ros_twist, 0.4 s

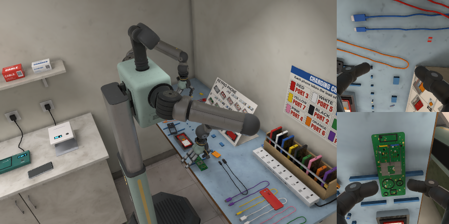R 255 -158 888, -5 14 -99, -100 0 4, 38, tips 0 -29 129, 23 99 132, 0 27 131, -23 103 129. L 438 337 993, 0 1 -100, 100 -1 0, 64, tips 0 41 140, 23 -101 130, 0 -40 141, -23 -103 129. Base. Camera -286 -1140 2066, 29 75 -59, 90 -43 -10

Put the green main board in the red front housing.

right_twist: {linear: {x: -0.001, y: -0.007, z: -0.002}, angular: {x: 0.01, y: 0.00, z: 0.02}}
right_gripper: {position: 0.037}
right_thumb: {thumb_x: 0.000, thumb_y: 0.000, thumb_z: 0.000}
right_index: {index_x: 0.000, index_y: 0.000, index_z: 0.000}
right_middle: {middle_x: 0.000, middle_y: 0.000, middle_z: 0.000}
right_ring: {ring_x: 0.000, ring_y: 0.000, ring_z: 0.000}
left_twist: {linear: {x: 0.001, y: 0.002, z: -0.001}, angular: {x: 0.00, y: 0.00, z: 0.00}}
left_gripper: {position: 0.063}
left_thumb: {thumb_x: 0.000, thumb_y: 0.000, thumb_z: 0.000}
left_index: {index_x: 0.000, index_y: 0.000, index_z: 0.000}
left_middle: {middle_x: 0.000, middle_y: 0.000, middle_z: 0.000}
left_ring: {ring_x: 0.000, ring_y: 0.000, ring_z: 0.000}
cmd_vel: {linear: {x: 0.000, y: 0.000}, angular: {z: 0.000}}
